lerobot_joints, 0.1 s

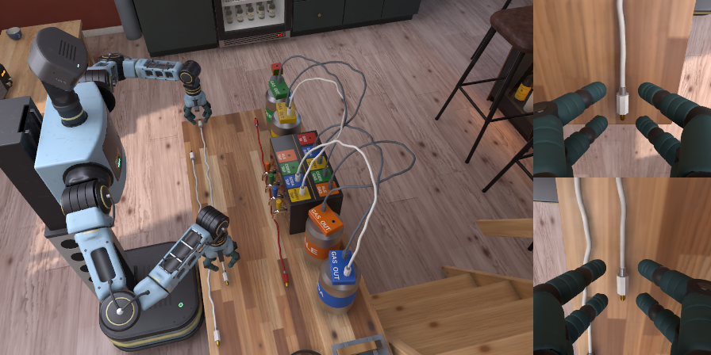R joints 7 60 -18 126 61 -99 37, 364 -293 64, 0 1 -100, 100 6 0, 28, tips 19 -22 132, 19 22 131, -19 22 131, -19 -22 131. L joints -7 66 -1 120 66 -94 27, 368 368 63, 0 -1 -100, -100 1 0, 27, tips 18 22 131, 19 -22 131, -19 -22 131, -19 22 131. Torso joints 697. Base. Camera 399 -929 1206, 11 63 -77, 98 -21 -3
{"right_j1.pos": 7.0, "right_j2.pos": 60.4, "right_j3.pos": -17.5, "right_j4.pos": 126.0, "right_j5.pos": 61.2, "right_j6.pos": -99.3, "right_j7.pos": 36.6, "right_grip.pos": 25, "right_thumb_x.pos": 18.5, "right_thumb_y.pos": -21.9, "right_thumb_z.pos": 131.6, "right_index_x.pos": 18.6, "right_index_y.pos": 21.9, "right_index_z.pos": 130.6, "right_middle_x.pos": -18.6, "right_middle_y.pos": 21.6, "right_middle_z.pos": 131.0, "right_ring_x.pos": -18.6, "right_ring_y.pos": -22.1, "right_ring_z.pos": 130.8, "left_j1.pos": -7.3, "left_j2.pos": 66.4, "left_j3.pos": -0.7, "left_j4.pos": 119.7, "left_j5.pos": 66.1, "left_j6.pos": -94.1, "left_j7.pos": 26.9, "left_grip.pos": 25, "left_thumb_x.pos": 18.3, "left_thumb_y.pos": 21.9, "left_thumb_z.pos": 130.8, "left_index_x.pos": 18.6, "left_index_y.pos": -21.8, "left_index_z.pos": 130.7, "left_middle_x.pos": -18.6, "left_middle_y.pos": -22.0, "left_middle_z.pos": 130.9, "left_ring_x.pos": -18.6, "left_ring_y.pos": 21.7, "left_ring_z.pos": 130.8, "t1.pos": 697.0, "forward.pos": 0.0, "left.pos": 0.0, "turn_left.pos": 0.0}

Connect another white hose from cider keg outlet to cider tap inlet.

{"right_j1.pos": 6.1, "right_j2.pos": 60.0, "right_j3.pos": -18.5, "right_j4.pos": 124.8, "right_j5.pos": 59.7, "right_j6.pos": -97.6, "right_j7.pos": 35.9, "right_grip.pos": 18, "right_thumb_x.pos": 18.5, "right_thumb_y.pos": -17.9, "right_thumb_z.pos": 130.6, "right_index_x.pos": 18.6, "right_index_y.pos": 17.9, "right_index_z.pos": 130.6, "right_middle_x.pos": -18.6, "right_middle_y.pos": 17.6, "right_middle_z.pos": 131.0, "right_ring_x.pos": -18.6, "right_ring_y.pos": -18.1, "right_ring_z.pos": 130.8, "left_j1.pos": -7.2, "left_j2.pos": 65.5, "left_j3.pos": -2.6, "left_j4.pos": 118.9, "left_j5.pos": 64.4, "left_j6.pos": -92.8, "left_j7.pos": 26.7, "left_grip.pos": 15, "left_thumb_x.pos": 18.3, "left_thumb_y.pos": 15.4, "left_thumb_z.pos": 129.8, "left_index_x.pos": 18.6, "left_index_y.pos": -13.3, "left_index_z.pos": 128.7, "left_middle_x.pos": -18.6, "left_middle_y.pos": -13.0, "left_middle_z.pos": 128.9, "left_ring_x.pos": -18.6, "left_ring_y.pos": 12.7, "left_ring_z.pos": 128.8, "t1.pos": 696.9, "forward.pos": 0.0, "left.pos": 0.0, "turn_left.pos": 0.0}
